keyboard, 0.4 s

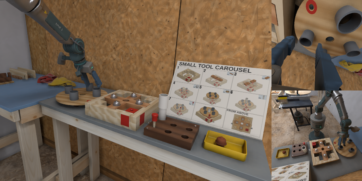R -265 254 950, 13 88 45, -96 0 27, 63. Camera 1182, 1 28 96, 100 -4 0

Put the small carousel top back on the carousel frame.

> d10 f1 s4
